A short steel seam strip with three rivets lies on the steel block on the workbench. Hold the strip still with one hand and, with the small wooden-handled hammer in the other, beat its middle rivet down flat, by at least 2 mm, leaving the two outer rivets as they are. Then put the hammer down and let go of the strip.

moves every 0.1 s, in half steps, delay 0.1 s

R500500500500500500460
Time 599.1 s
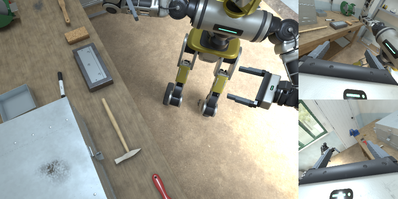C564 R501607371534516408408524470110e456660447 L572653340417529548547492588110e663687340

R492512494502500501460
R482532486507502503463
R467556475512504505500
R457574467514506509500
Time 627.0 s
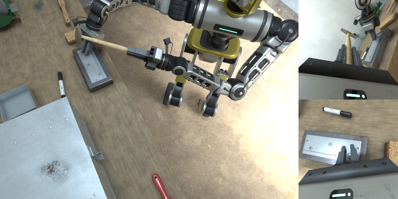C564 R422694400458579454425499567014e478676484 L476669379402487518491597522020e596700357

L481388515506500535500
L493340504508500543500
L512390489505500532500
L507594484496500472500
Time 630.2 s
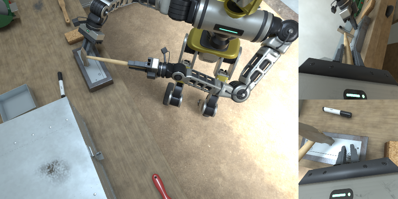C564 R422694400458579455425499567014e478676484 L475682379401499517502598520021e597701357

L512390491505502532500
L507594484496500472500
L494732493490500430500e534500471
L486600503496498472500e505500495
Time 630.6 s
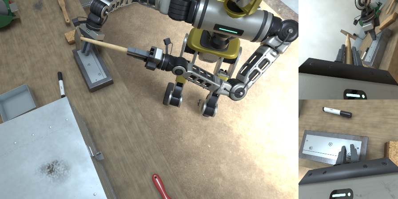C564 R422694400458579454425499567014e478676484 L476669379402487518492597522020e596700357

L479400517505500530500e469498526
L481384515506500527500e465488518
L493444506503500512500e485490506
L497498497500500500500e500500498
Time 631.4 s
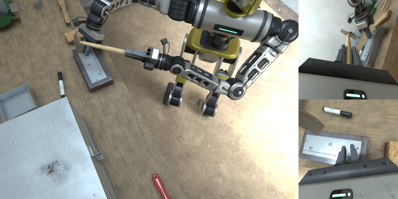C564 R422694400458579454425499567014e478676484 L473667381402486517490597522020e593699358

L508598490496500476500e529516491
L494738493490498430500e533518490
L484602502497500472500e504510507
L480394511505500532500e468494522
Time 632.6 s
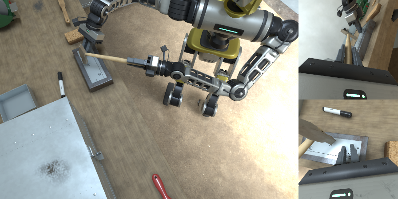C564 R422694400459579454425499567014e478676484 L474674380402489517493597522020e595701359

L509592488496498472500
L497732495489498429500
L484600502497500472500
L478394511506500534500
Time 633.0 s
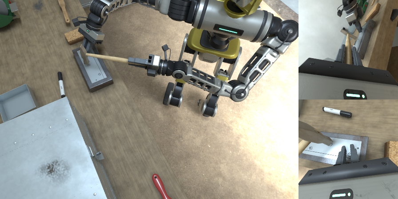C564 R422694400458579455425499567014e477676484 L476683379401501517504598520023e598702357

R499536502 L493338504508500543500
L515386494505502530500
L509590488495500470500
L497730495490500430500e536508477
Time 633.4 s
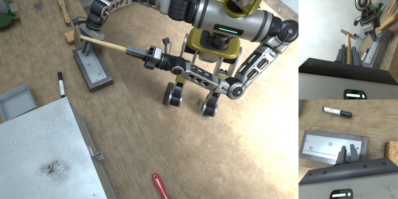C564 R422694400458579454425499567014e477676484 L476661379404477517482595525020e594701360

L484600502497498472500
L478394511505500532500
L491338504506502542500
L515386494505500532500
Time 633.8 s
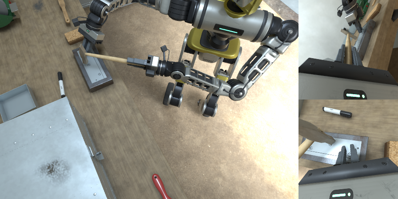C564 R422694400459579454425499567014e477676484 L474675380402490517494597522020e595702360

L509592488497498472500
L497734495489500429500e535506475
L484600500496500472500
L478394509506500534500
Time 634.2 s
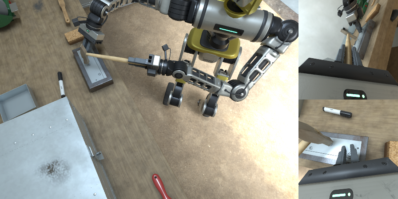C564 R422694400459579454425499567014e478676484 L476683379402501518504598520023e598702357

L491340504508500543500
L515390494505500530500
R500534502 L509592488495500470500
L497732495489500429500
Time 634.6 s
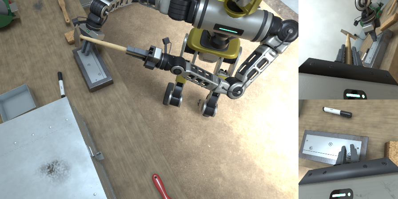C564 R422694400459579454425499566014e478676484 L476661380404477517481595524020e594701360

L484600502497498472500
L476402512505500532500
R499534502 L480386511505500532500
L493442506
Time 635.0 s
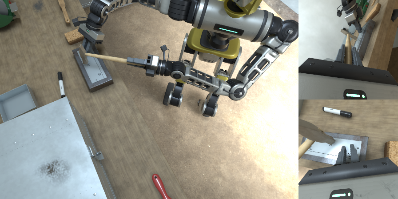C564 R422694400459579454425499567014e478676484 L473675380402491517495597522020e595702360

hold
L496498499
L498492499501502504500
L509454496502502516500
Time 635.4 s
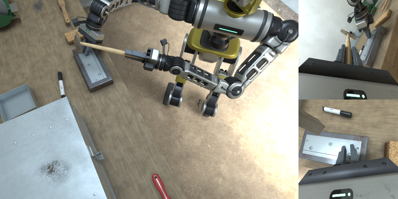C564 R422694400459579455425499567014e477676484 L473668381402486517490597523020e593701361

L519446492503502520500
L508594492496500474500e529504477
L496734493490498430500e533506474
L485602499495498470500e504504499
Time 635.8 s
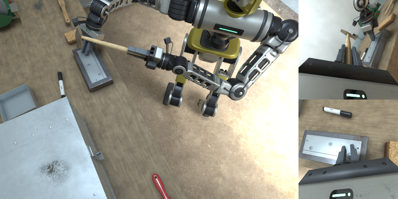C564 R422694400459579454425499567014e477676484 L476669380402488518492597522020e596700357

L478394511505500532500
L491340506508500543500
L513392493505500532500
L509594486496500472500
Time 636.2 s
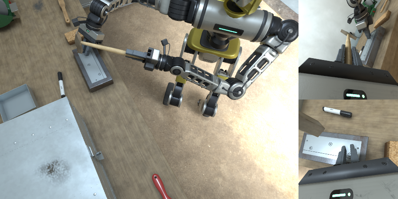C564 R422694400459579454425499566014e477676484 L474664381403482518486596523020e593700360

L496732493489500429500
L484600502495498470500
L478396513505500532500
L491340504508502543500
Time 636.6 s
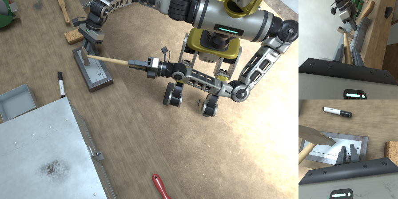C564 R422694400459579455425499566014e477676484 L475682380402499518502598520021e597702358

L513390493505502532500
L509594486496498472500
L496734493489498429500e534508478
L484602502497498470500
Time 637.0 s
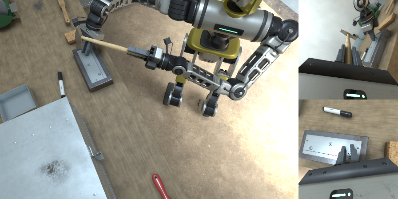C564 R422694400459579454425499566014e477676484 L476669380402488518492597522020e596700358

L478394511505500532500
L493338506508502543500
L515386494505502532500
L509592486496498472500
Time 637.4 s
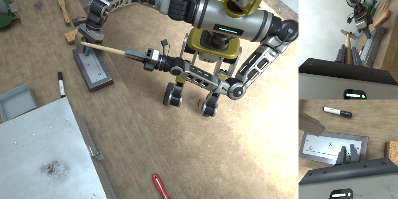C564 R422694400459579454425499566014e477676484 L474664381403481518486596523020e593700359

L496732491489498429500
L484600502497500470500
L477402516505500530500
L481384515504500528500
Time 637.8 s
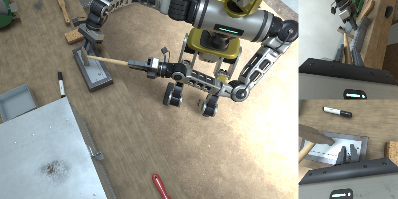C564 R422694400459579455425499566014e477676484 L475682379402498517502598520021e597702358

L494442508503502514500
hold
L496498499
L497498497
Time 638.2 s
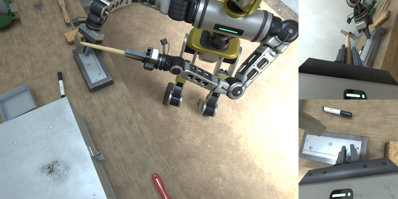C564 R422694400459579455425499566014e477676484 L473668381402487518491597522020e593700360

L507498478500500502500
L520500454500500500500
L535500430500500498500
L542504416499500496500
